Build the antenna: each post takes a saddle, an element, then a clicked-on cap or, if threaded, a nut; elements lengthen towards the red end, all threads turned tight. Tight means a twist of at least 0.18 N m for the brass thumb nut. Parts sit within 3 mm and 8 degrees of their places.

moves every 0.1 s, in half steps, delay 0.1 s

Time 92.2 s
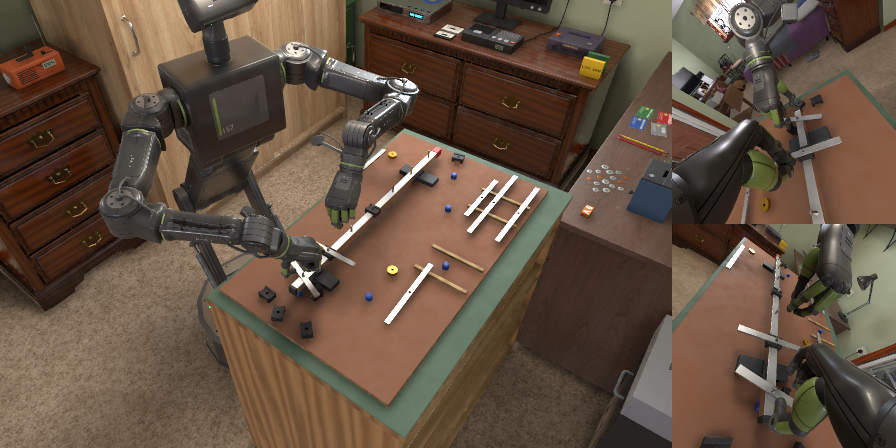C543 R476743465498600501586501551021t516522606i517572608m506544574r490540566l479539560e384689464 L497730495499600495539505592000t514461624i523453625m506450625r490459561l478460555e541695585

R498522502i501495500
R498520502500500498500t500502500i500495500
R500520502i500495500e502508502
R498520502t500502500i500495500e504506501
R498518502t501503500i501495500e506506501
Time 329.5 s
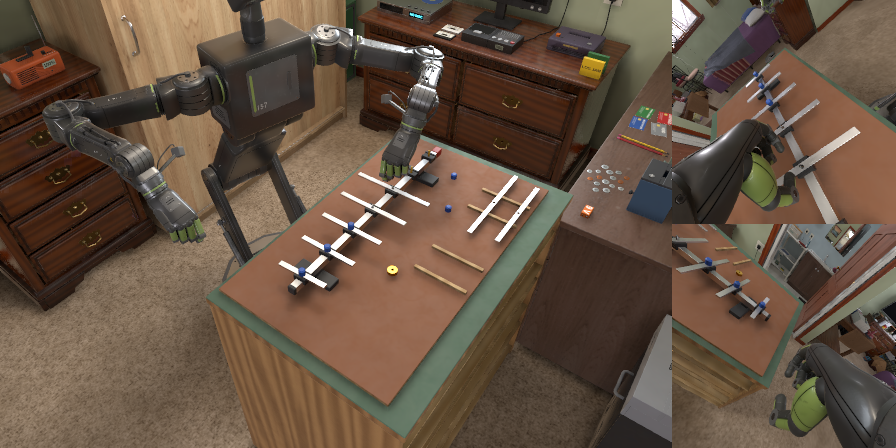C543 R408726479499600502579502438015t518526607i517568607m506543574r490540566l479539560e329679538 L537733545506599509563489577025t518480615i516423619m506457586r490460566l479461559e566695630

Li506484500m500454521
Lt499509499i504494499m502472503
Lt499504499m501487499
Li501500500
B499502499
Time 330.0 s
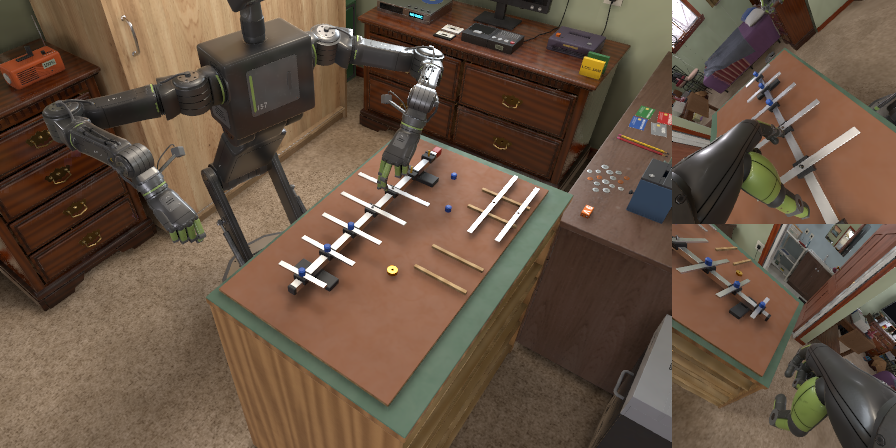C543 R408726479499600502579502438015t518526607i517568607m506543574r490540566l479539560e329679538 L537733545506599509563489577096t515512623i523394624m506396625r490460566l479461559e566695630

B497510495
B493524488
B490534482
B490533483
B493522489
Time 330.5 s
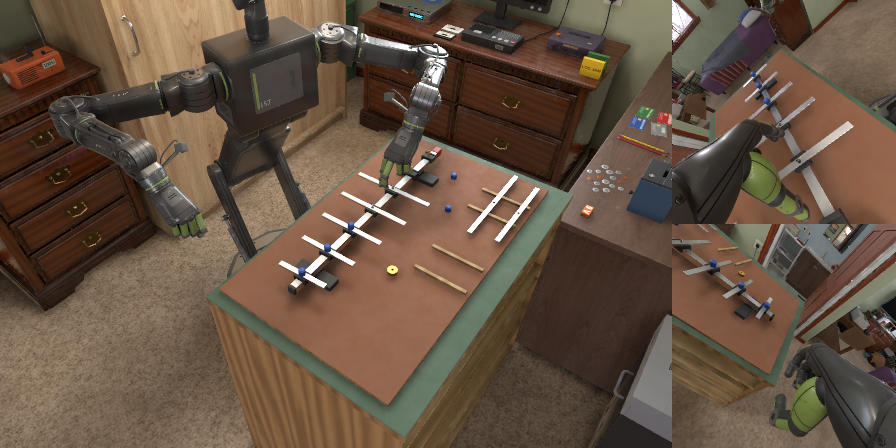C543 R408727486499600502577502436015t518526607i517568607m506543574r490540566l479539560e332679549 L540733549507599509566489574096t515513623i524394624m506394625r490460566l479461559e572695634

hold
hold
hold
hold
hold
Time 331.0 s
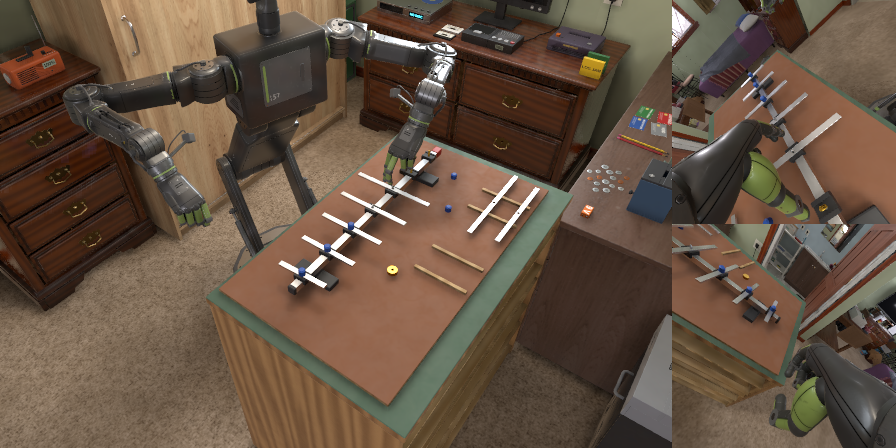C543 R409727491500600502575502434015t518526607i517568607m506543574r490540566l479539560e334679556 L541733551507599509567489573096t515513623i524394624m506394625r490460566l479461559e576695635

hold
hold
hold
hold
hold
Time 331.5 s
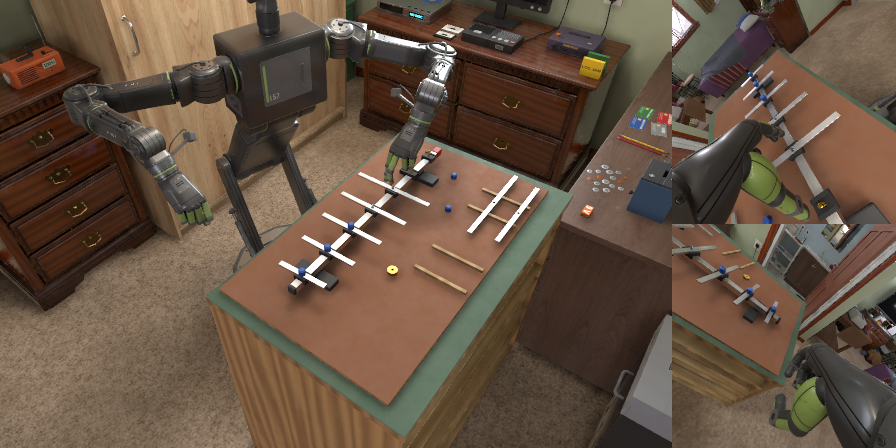C543 R410726493499600502575502434015t518526607i517568607m506543574r490540566l479539560e334679556 L542734553507599508567489573096t515513623i524394624m506394625r490460566l479461559e576695635

hold
L511500502500494500500t500485501i500514501m500512500
L524502498498488500500t500483501i500515501m500513500
L539504493498480500500t500486500i500512500m500513500
L550506487498472502500t500488500i500511500m500512500
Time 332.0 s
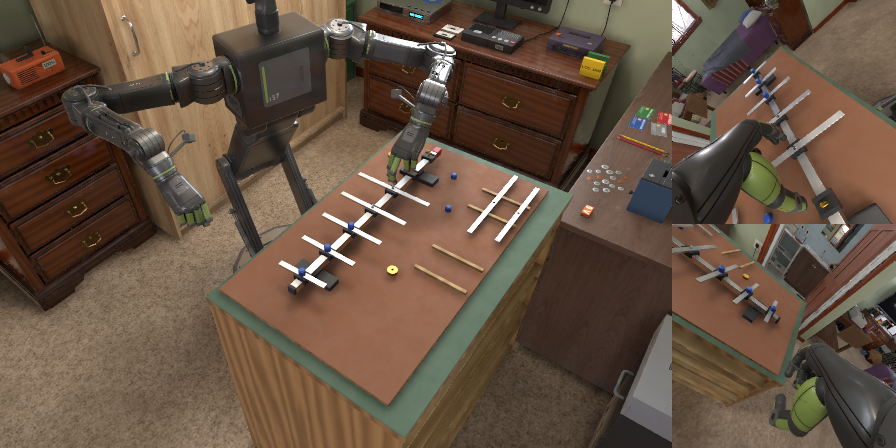C543 R410726493499600502575502434015t518526607i517568607m506543574r490540566l479539560e334679556 L546734551506599508562490577076t515498624i524408625m506405625r490460566l479461559e576695636

L564510484498462502500t500485500i500512500m500512500
L574510482496458501500t500486500i500512500m500512500
L582510479496454501500t500489500i500511500m500512500
L585512478496452501500t500498500i500505500m500510500
L585512478496450499500t500499500i500504500m500505500
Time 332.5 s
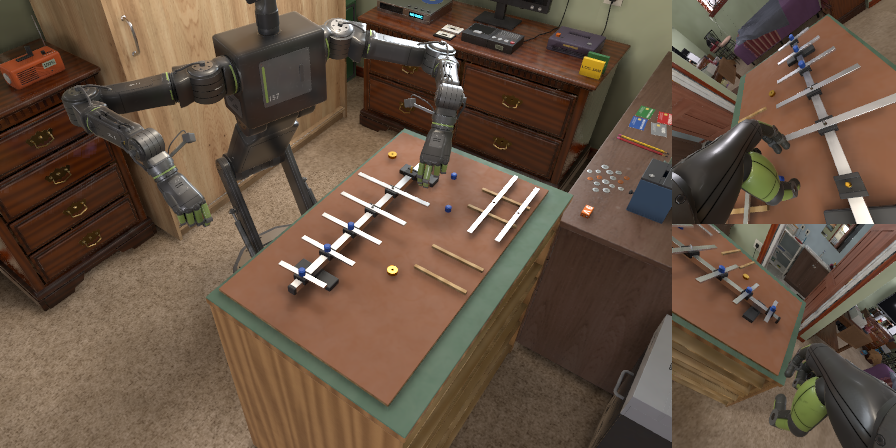C543 R410726493499600502575502434015t518526607i517568607m506543574r490540566l479539560e334679556 L565737546501600508528492596040t515480624i524425626m506424625r490460566l479461559e576696639

L585512476496450499500t500501500m501500500
L585512476496450499500t500495499i500504499m500501499r500500499l500500499
L587512478498450498500t500499500i500501500m500501500r500500501l501500500e498496480
L585512478498450498500t500496500i500503500m500503500r500500499l500500499
L585512476495450497500t500499500i500501500m500500501r500500501l500500501
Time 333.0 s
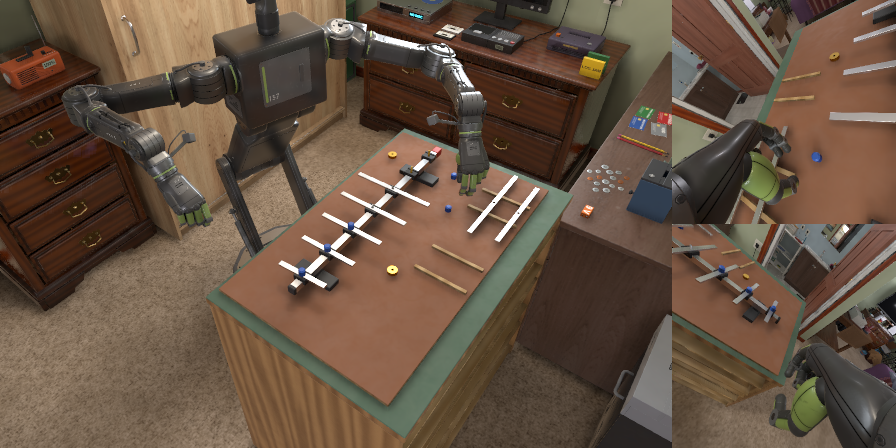C543 R410726493499600502575502434015t518526607i517568607m506543574r490540566l479539560e334680556 L587741540499600506486494599035t515478624i524429625m506428625r490460565l479461559e576696635

L585514476495450497500t499500500i500499500
L583512477497450496500t500501500
L579510477497452496500
L575510478497456496500
L566510482497462496500
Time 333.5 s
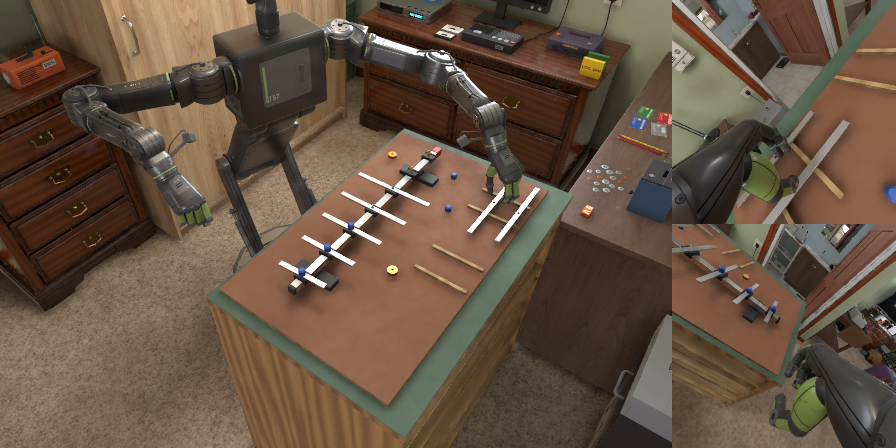C543 R410726493499600502575502434015t518526607i517568607m506543574r490540566l479539560e334680556 L612745532499600502439498579035t515478624i524428625m506428625r490460566l478461560e572696621

L554508486497468496500
L539504489500476498500
L523500494500484498500
L512498498
hold
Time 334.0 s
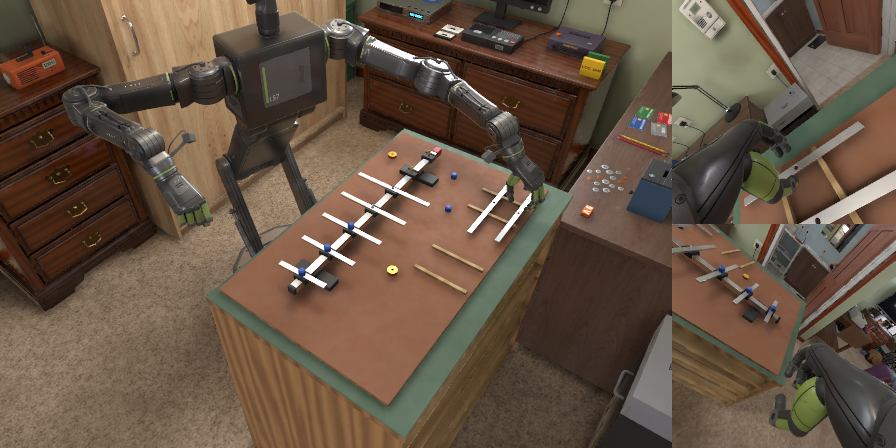C543 R410726492499600502575502434015t518526607i517568607m506543574r490540566l479539560e334680556 L624747529500600501422499562035t515478624i524428625m506428625r490460566l478461560e568695610

hold
hold
L500512502t500496500i500505500m500505500
L500528502
L498534502i500505500m500505500
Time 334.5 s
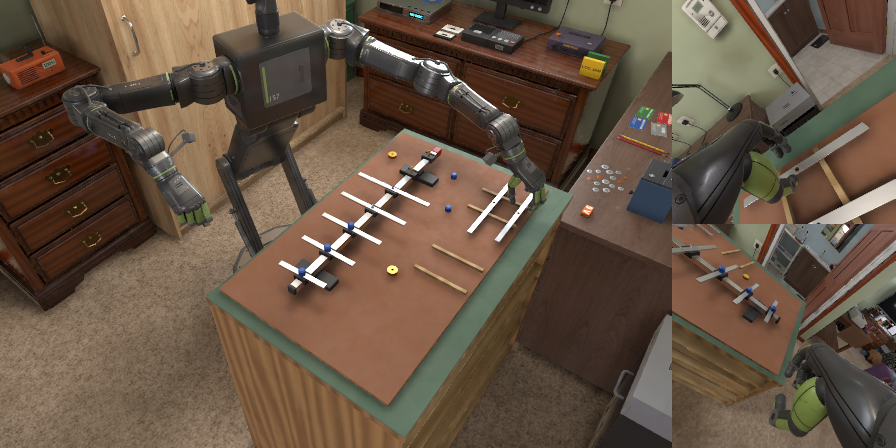C543 R410726493499600502575502434015t518526607i517568607m506543574r490540566l479539560e334680556 L625750528500600501422500562029t515475624i524432625m506431626r490460566l478461560e567697610

L498530502t500497500i500505500m500505500
L501522504t500497500i500505500m500505500
L501516504t500497500i500505500m500506500
L500510502t500497500i500505500m500506500
Lt499497500i500505500m500506500
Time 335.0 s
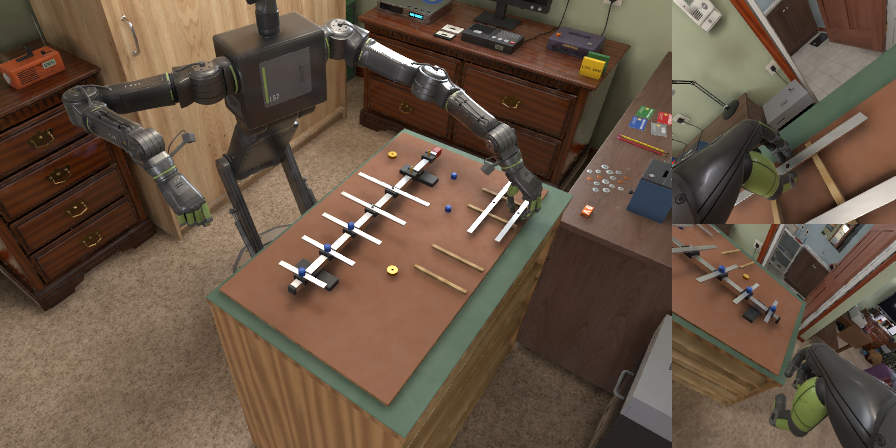C543 R410726493499600502575502434015t518526607i517568607m506543574r490540566l479539560e334680556 L625757528500600501422500562017t516471624i524439625m506440626r490460566l478461560e566699608

L498500502500498500500t499496500i500505500m500506500
L498498502t500496500i500505500m500506499
L498496502t500501500i500506500m500501499
L501494504t501495499i499502499m500503498r500500499l500500499
L501492504t501488497i499504498m500505498r500500497l501500498
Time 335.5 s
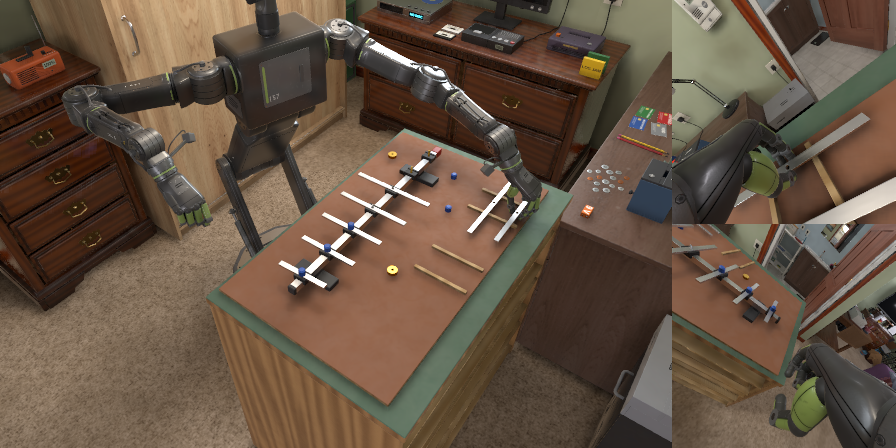C543 R410726493499600502575502434015t518526607i517568607m506543574r490540566l479539560e334680556 L625757529500600501421500562012t515471625i524445626m506444625r490460566l478461560e566699608

L498488502500502500500t502480494i498505497m500507497l501500497
L495478505500504500500i498507497m499508497r500500497
L489468508500506500500t501482494i498509497m499510496r500500497l501500497e514486522
L475462517498516500500r500500497e527486546
L456460526498528500500r500500497l500500498
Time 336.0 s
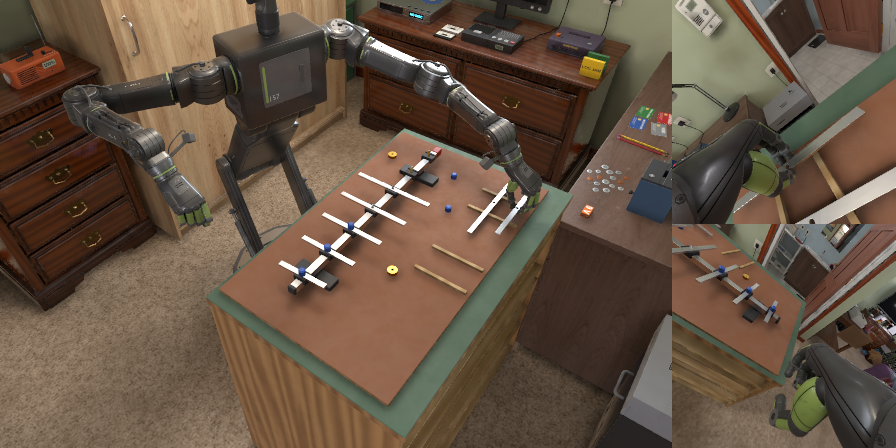C543 R410726492499600502575502434015t518526607i517568607m506543574r490540566l479539560e334679556 L621750530500600500426500567009t515468624i523444626m506444626r490460561l479461555e570697615

L436464538500540500500r500500497l500500498
L420468543500548502500
L417470544500552502500r500499498l500499498
L415470546500554502500
L415472544500554502500
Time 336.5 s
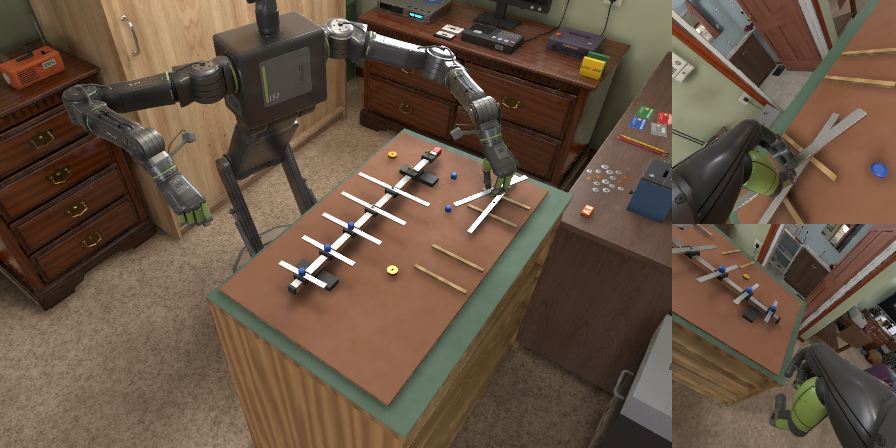C543 R410726493499600502575502434015t518526607i517568607m506543574r490540566l479539560e334679556 L601742541501600500461500592009t515468624i524444626m506445626r490459558l479460553e576696637

L413474544500554502500r499499499l500499499e507486560
L415476544500552500500
L417476544500552500500
L415478546500554502500r500499499l500499499
L413478546500554502500
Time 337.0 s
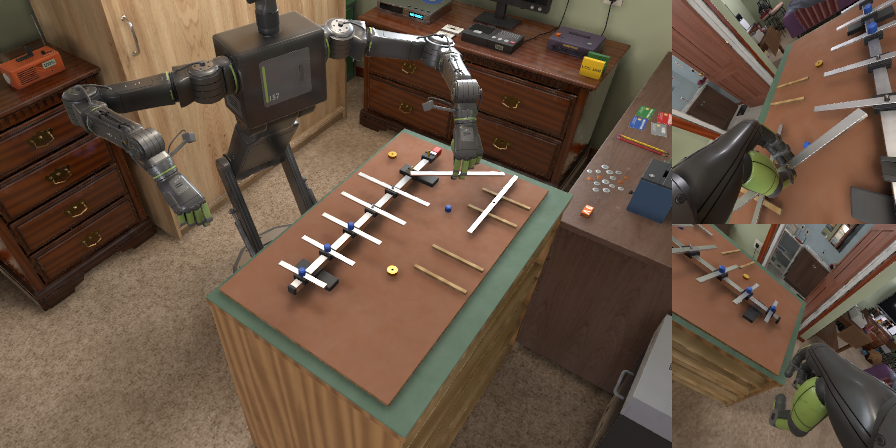C543 R410726493499600502575502434015t518526607i517568607m506543574r490540566l479539560e334679556 L577736552501600500510500599009t515468624i524444626m506445626r490458557l478459552e577693651

L413484544500554502500
L415490544500552502500
L422494541500548502500
L432496537500544502500
L450498525500532502500
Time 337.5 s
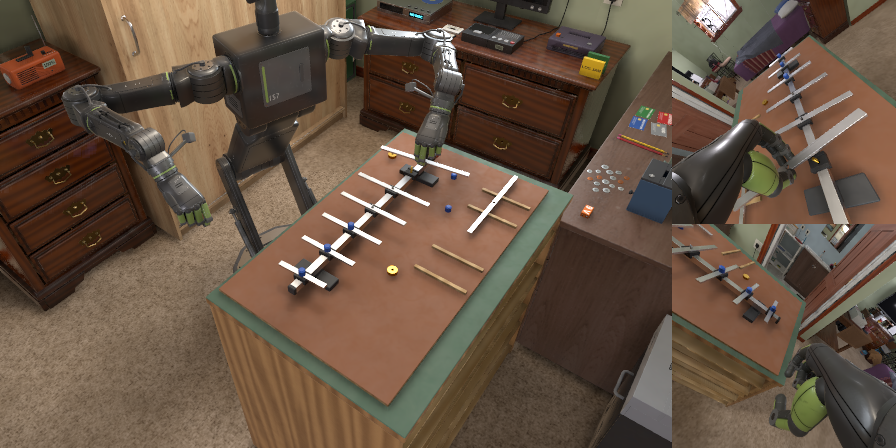C543 R410726493499600502575502434015t518526607i517568607m506543574r490540566l479539560e334679556 L557733563501600500551500586009t515468624i524444626m506445626r490458556l478458551e576693656

L470500516502518500500
L485500509500508500500
L494498503500504502500
L500498502
hold
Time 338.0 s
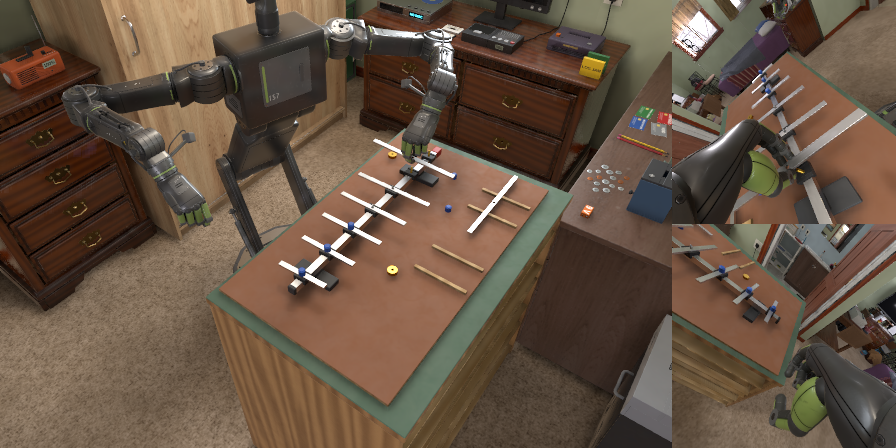C543 R410726493499600502575502434015t518526607i517568607m506543574r490540566l479539560e334679556 L551734566500600501561499579009t515468624i524444626m506445626r490458556l478458551e576694656

hold
L500504502497500496500
L498510500495502495500
L496518501495504495500
L498524500497504494500
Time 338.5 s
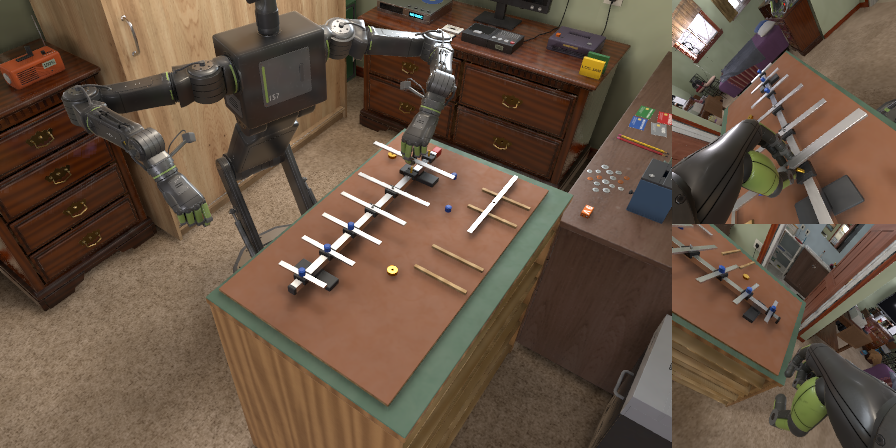C543 R410726493499600502575502434015t518526607i517568607m506543574r490540566l479539560e334679556 L551736565503600498563500578009t515468624i524444626m506445626r490458556l478458551e576694657

L500524502e500498502
L500520502e501496504
L500518502e499506504
L500518502e498508502
L500514502
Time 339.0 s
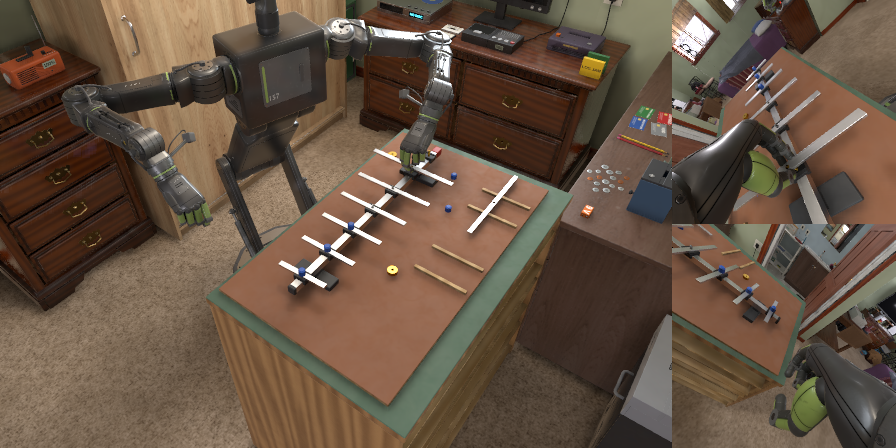C543 R410726493499600502575502434015t518526607i517568607m506543574r490540566l479539560e334679556 L551742565504600498563499577009t515468624i524444626m506445626r490458556l478458551e576695657

L500510502
hold
hold
hold
L500500502500498500500
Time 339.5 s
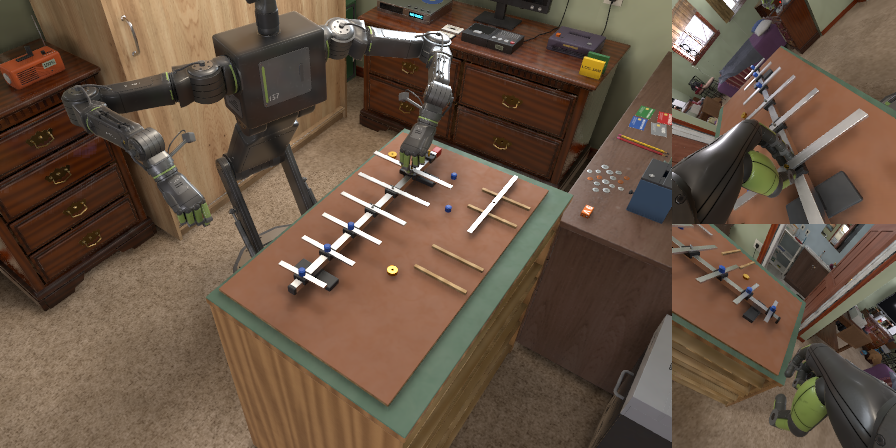C543 R410726493499600502575502434015t518526607i517568607m506543574r490540566l479539560e334679556 L551744565504600497563499577009t515468624i524444626m506445626r490458556l478458551e576696657

L503500504500496500500
hold
hold
hold
hold
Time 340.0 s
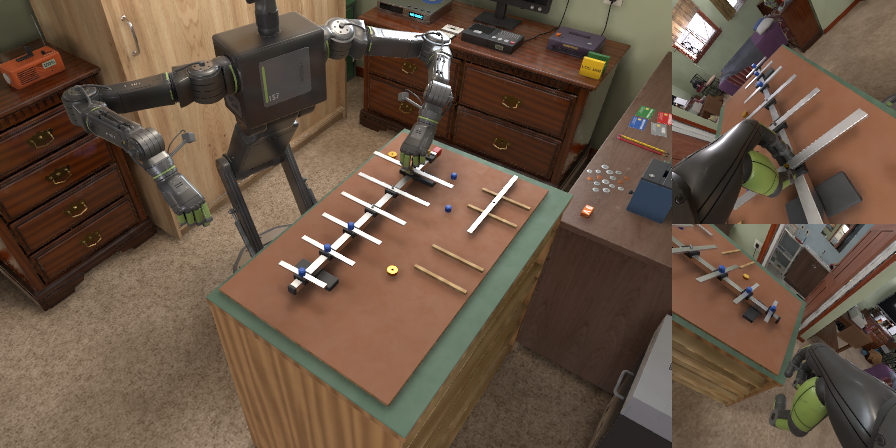C543 R410726493499600502575502434015t518526607i517568607m506543574r490540566l479539560e334679556 L551744565504600498562499579009t515468624i524444626m506444626r490458556l478458551e576696658

L500500502
Lt500490497i499504498m500505497
L500500502500502500500t500499500i500501500m500501500
Lt500502500i500498500m500498500
L500498502t500504500i500496500m500496500
L500494502500498500500t500508500i500488500m500487499r500501502l500501501
L500486502i500487500m499488499r500500504l501502503
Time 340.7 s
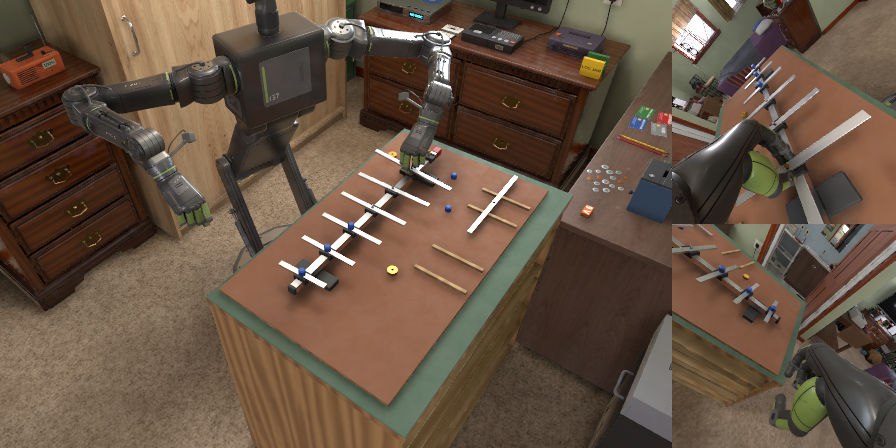C543 R410726493499600502575502434015t518526607i517568607m506543574r490540566l479539560e334679556 L551744566504600498562499578016t515472624i523441625m507441626r490458556l478458551e576695658

L500480502t500501500i500492500m500493500r500501503l501502506
L500476502i500498500m500499500r500501506l500500504
L500480502i500501500m500501500l500500502
Lr500500504l500500502
L500496502t500499500i500501500r500500502
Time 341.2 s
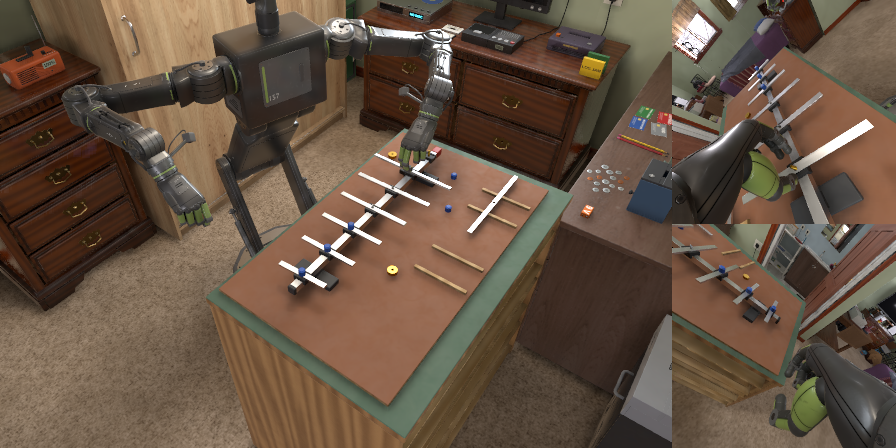C543 R410726493499600502575502434015t518526607i517568607m506543574r490540566l479539560e334679556 L551739566504600498562499579028t515475625i524432626m506432626r490460563l478460556e576694658

Lm500501500r500500502l500500502
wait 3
L500498500l501501501
hold
hold
L504516501503498504500t500504500i500496500m500496500
L508530501506498509500m500495500
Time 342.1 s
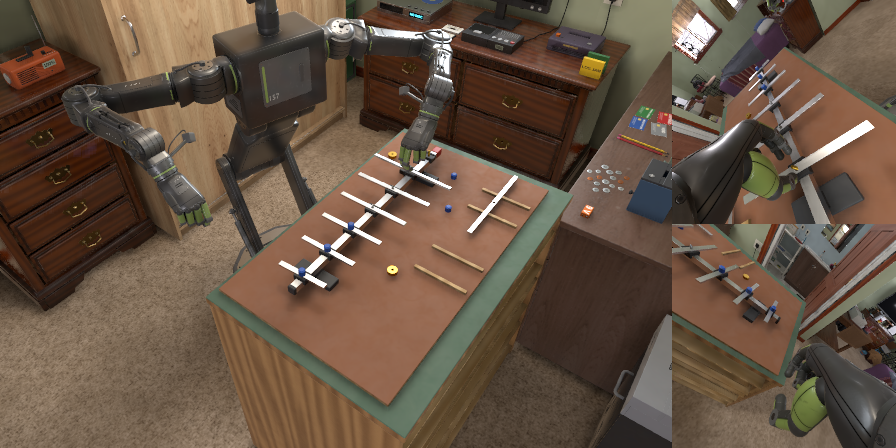C543 R410726493499600502575502434015t518526607i517568607m506543574r490540566l479539560e334679556 L551739565504600498562499579026t515474625i524432626m506433626r490460566l479461560e576694657

L506524501t500504500
L502516502
L500518502
L500524502
L500524502
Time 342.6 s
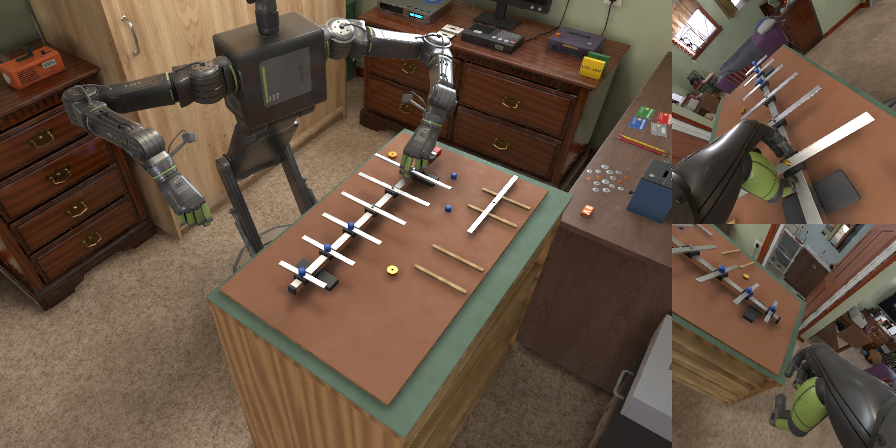C543 R410726493499600502575502434015t518526607i517568607m506543574r490540566l479539560e334679556 L552746565500600500561500579036t515479625i524429625m506428626r490460566l479461560e576697657

L500524502i500499500
L498526498t500499500
L495526495
L500526498t501497500
L505524505t501495500i501496501
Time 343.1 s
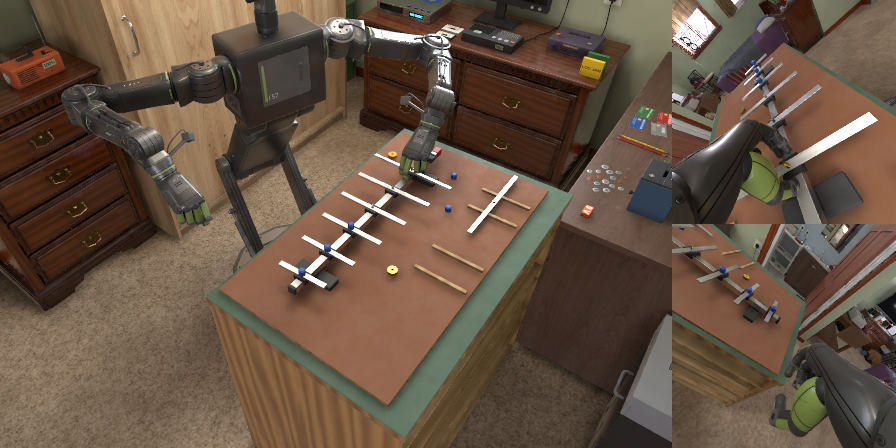C543 R409726493499600502575501434015t518526607i517568607m506543574r490540566l479539560e334679556 L551746564501600500561499579038t515482624i523431625m506429625r490460566l479461560e576698655

L508524513t501496500i500497501
L511526514t501493499i500501500m500503499r500500499l500500499
L506526509t501489498i499505499m500505498r500500497l500500497
L500524502m500505498l501500497
L498516500r500500497
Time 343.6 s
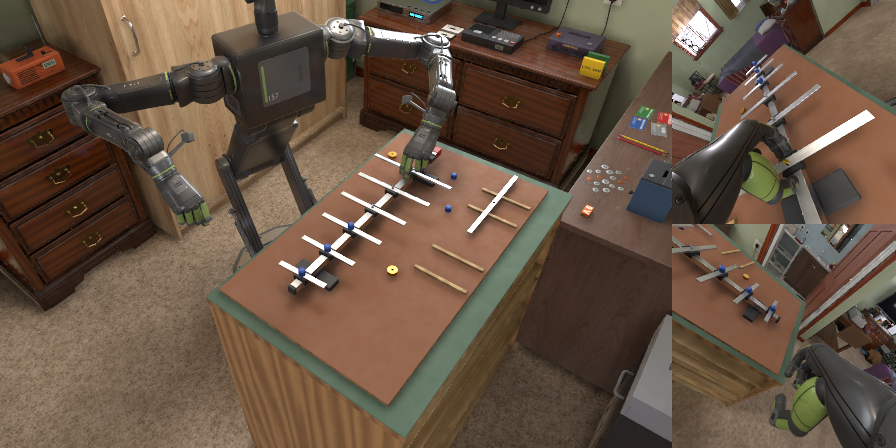C543 R409726493499600502575502434015t518526607i517568607m506543574r490540566l479539560e334679556 L552747565500600500561500579031t515477624i523430625m506432624r490460564l479461557e576697657

L498504500m500501500r500500497l501499498
L500486502t500499500m500500501l501500498
L501472504t500506501i501499501m500498502r500500497l500500498
L501474504i501498501r500499500l500499500
L500488502t500503501i501497501m500497501r500499502l500500502
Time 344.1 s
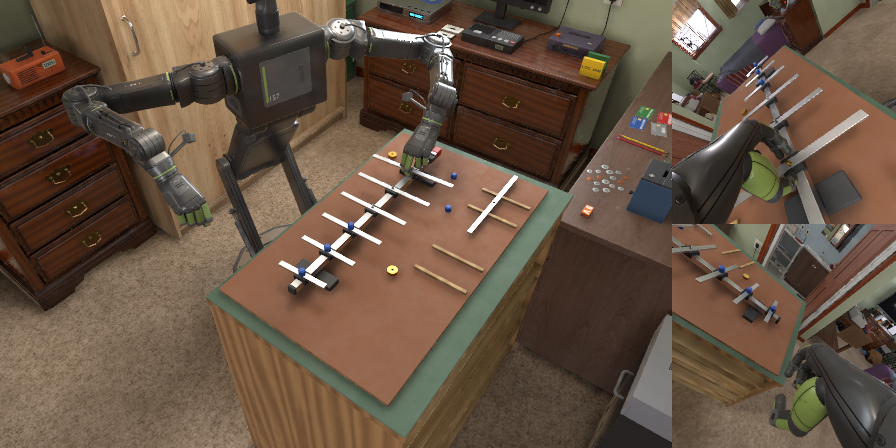C543 R410726493499600502575502434015t518526607i517568607m506543574r490540566l479539560e334679556 L552743565500600500561500579031t515477624i524431625m506431625r490460560l479460554e576696657

Li500497500m500497500r500500505l500501505
Ll500501504
L500498502t500505500i500494500m500494500l500500502
L497492507t500506500i500494500m500494500r500500501l500500501
L495484515500502500500
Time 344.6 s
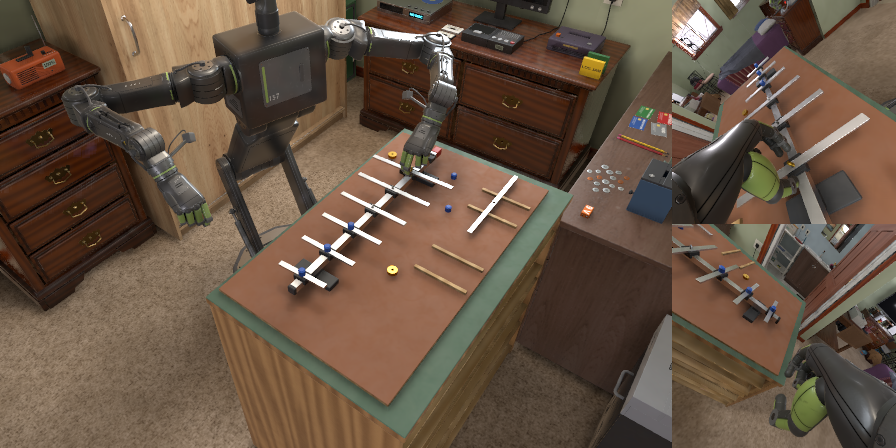C543 R410726493499600502575502434015t518526607i517568607m506543574r490540566l479539560e334679556 L552742566500600500561500579042t515481624i524425625m506424625r490460565l479461559e576696657

L492480532500506500500
L485482552500510500500
L480492571500514500500
L475504584500516502500
L472518591500518502500
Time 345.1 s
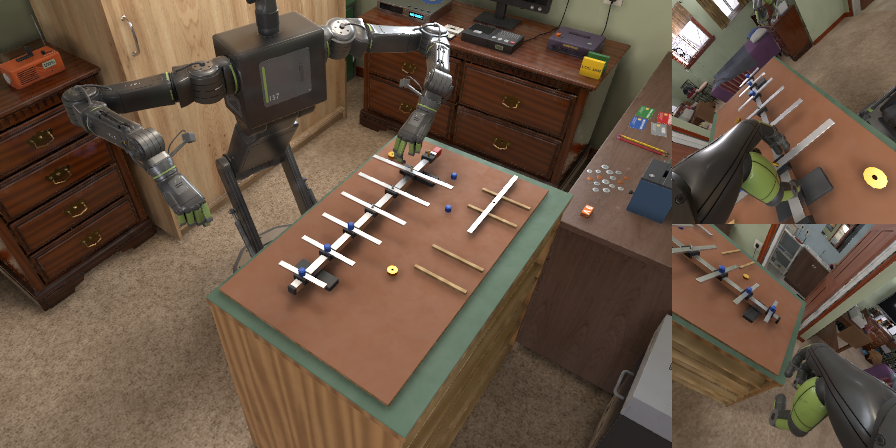C543 R410726493499600502575502434015t518526607i517568607m506543574r490540566l479539560e334679556 L547740581500600500569500572046t515484624i524423625m506422625r490460566l479461559e574691670

L473528588500518500500
L476530580502516500500
L480528567502514502500
L486520545500510502500
L493512528500506500500
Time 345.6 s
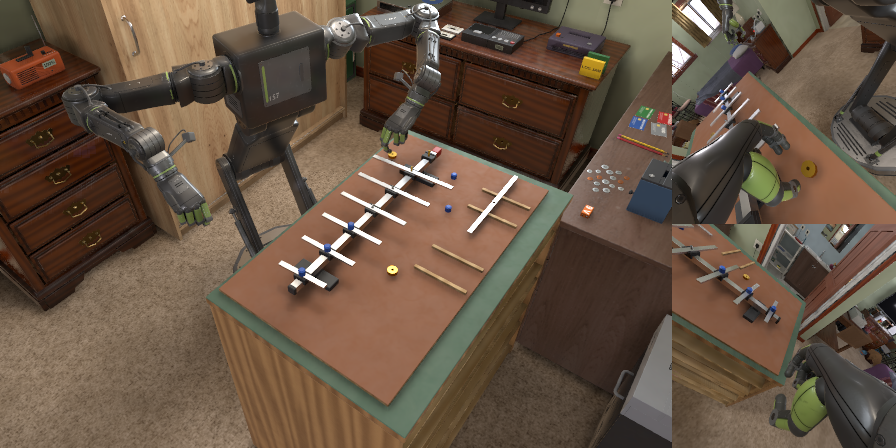C543 R410726493499600502575502434015t518526607i517568607m506543574r490540566l479539560e334679556 L541747600500600500578500562046t515484624i524423625m506422625r490460566l479461559e568684685

L496506513
L499502504
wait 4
L502500500
hold
hold
